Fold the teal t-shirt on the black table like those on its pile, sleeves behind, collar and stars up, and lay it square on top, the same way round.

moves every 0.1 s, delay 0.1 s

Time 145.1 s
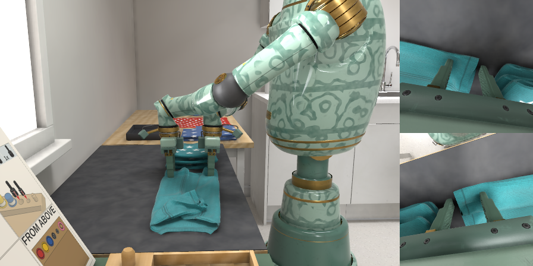C511 R507593551495600499499499400051e534538619 L475592550504600500502500600050e518519497

R500502499498500500491 L500502498498500500492
R500502499497500500500 L500502498497500500500
R500502499497501500500 L500502498497500500500
hold
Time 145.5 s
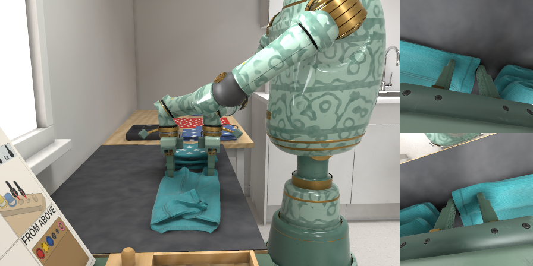C511 R507593551495600495499495400041e535538621 L474592550504600496502504600042e518518499

hold
hold
R500501499500500500496 L500501498499500499496
hold
L500501499500500500500
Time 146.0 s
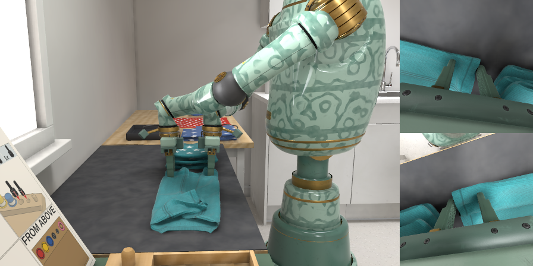C511 R507593550495600494498494400037e535538621 L474592550504600494502505600038e518518500

hold
hold
hold
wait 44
R500502500500500500496 L501501499500500500496
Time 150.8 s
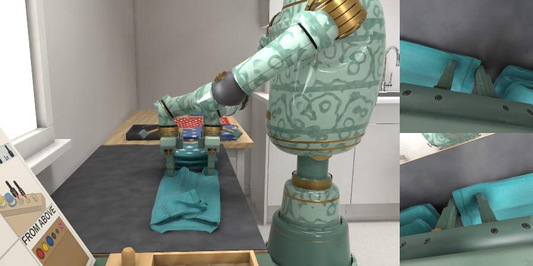C511 R507593550495600494498494400037e535538621 L474592550504600495502505600038e518518500

hold
R500502500 L500501499500500500497
R500502500501500500500
hold
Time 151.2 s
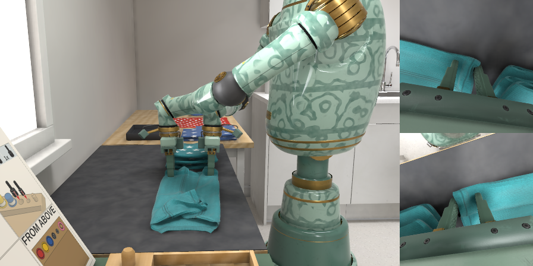C511 R507593550495600494498494400033e535538621 L474592550504600495502505600032e518518500

hold
R500502500501500500496 L500501499500500500497
hold
hold
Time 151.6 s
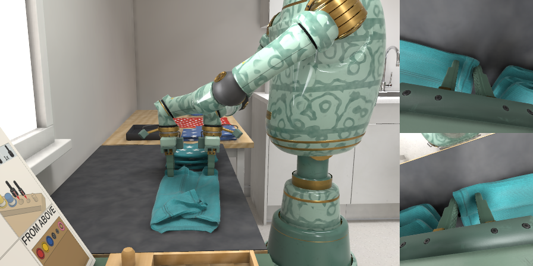C511 R507593550495600494498494400030e535538620 L474592549504600494502506600029e518518500

hold
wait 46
R500502500500500500496 L501501499501500499497
hold
R500502501501500500497
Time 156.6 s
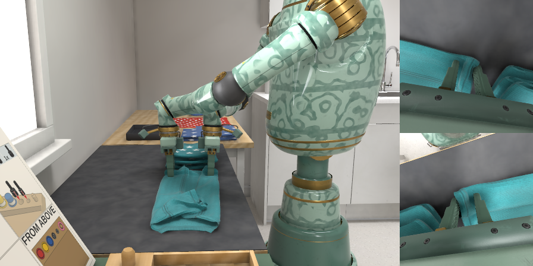C511 R507593550495600494499494400026e535538621 L475592549504600495502505600026e518518499

L500502499500499500497
hold
L500501499500500500500
hold
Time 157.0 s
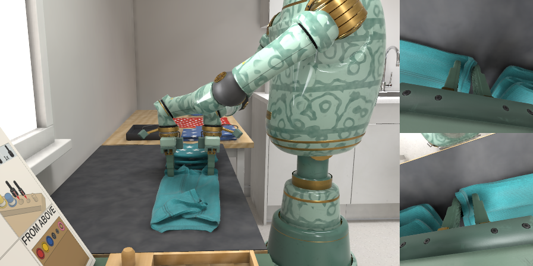C511 R507593550495600494499494400023e535538620 L474592549504600495502505600023e518518499

R500502500500500500497 L500502499500500500497
R500502500501500500496 L501502499500500500496
hold
hold
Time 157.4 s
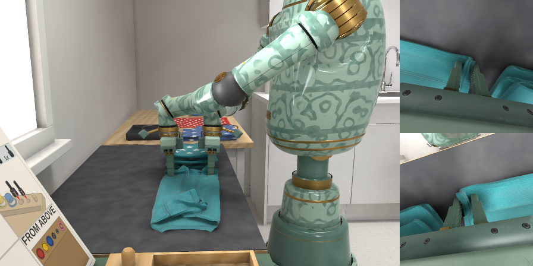C511 R507593550495600494499494400019e535538620 L474592549504600495502505600019e518518499

hold
R500502501500500500497 L500501500500500500497
L500501499
hold
